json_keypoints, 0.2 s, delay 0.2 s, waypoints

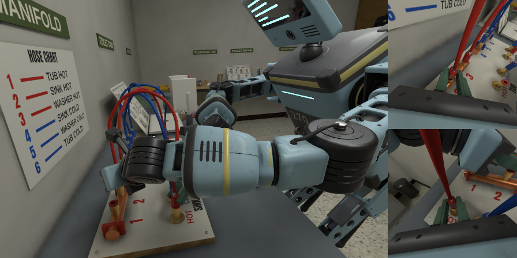R 629 234 78, 63 54 -55, 64 -77 -1, 19. L 769 157 102, 44 -72 -54, -86 -51 -2, 19. Base. Camera 649 643 380, -15 -94 -32, -98 18 -4
{"right": {"points": [553.0, 168.4, 143.5, 616.5, 248.6, 77.8, 641.7, 218.7, 77.2]}, "left": {"points": [716.2, 242.9, 166.4, 752.5, 146.8, 101.3, 786.2, 166.9, 102.3]}, "base": [0.0, 0.0, 0.000]}

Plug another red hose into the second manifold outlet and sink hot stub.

{"right": {"points": [557.3, 170.5, 119.3, 624.7, 242.4, 50.0, 637.6, 227.0, 49.6]}, "left": {"points": [719.7, 241.5, 137.7, 761.8, 151.6, 69.6, 779.1, 161.7, 69.9]}, "base": [-0.3, 0.4, 0.001]}
